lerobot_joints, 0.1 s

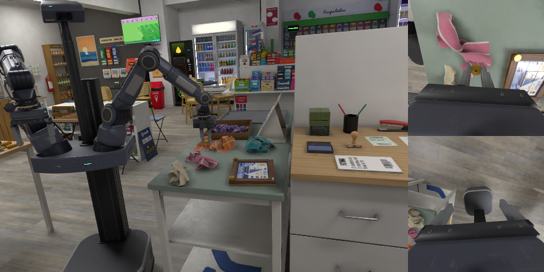R joints -47 35 -18 83 -7 74 34, 446 5 306, 0 0 -100, 0 -100 0, 110. L joints 56 23 -42 95 22 49 58, 76 640 135, 0 0 -100, 30 95 0, 22. Torso joints 558. Base. Camera 1471 600 576, -96 2 -28, 5 100 -8
{"right_j1.pos": -46.6, "right_j2.pos": 35.3, "right_j3.pos": -17.8, "right_j4.pos": 82.8, "right_j5.pos": -7.2, "right_j6.pos": 73.9, "right_j7.pos": 33.6, "right_grip.pos": 100, "left_j1.pos": 56.1, "left_j2.pos": 23.0, "left_j3.pos": -42.2, "left_j4.pos": 94.7, "left_j5.pos": 22.1, "left_j6.pos": 49.3, "left_j7.pos": 57.5, "left_grip.pos": 20, "t1.pos": 557.9, "forward.pos": 0.0, "left.pos": 0.0, "turn_left.pos": 0.0}

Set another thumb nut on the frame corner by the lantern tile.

{"right_j1.pos": -46.7, "right_j2.pos": 35.3, "right_j3.pos": -17.8, "right_j4.pos": 82.9, "right_j5.pos": -7.2, "right_j6.pos": 73.9, "right_j7.pos": 33.7, "right_grip.pos": 100, "left_j1.pos": 56.2, "left_j2.pos": 23.0, "left_j3.pos": -42.2, "left_j4.pos": 94.7, "left_j5.pos": 22.1, "left_j6.pos": 49.3, "left_j7.pos": 57.5, "left_grip.pos": 15, "t1.pos": 557.9, "forward.pos": 38.6, "left.pos": -7.5, "turn_left.pos": 0.8}
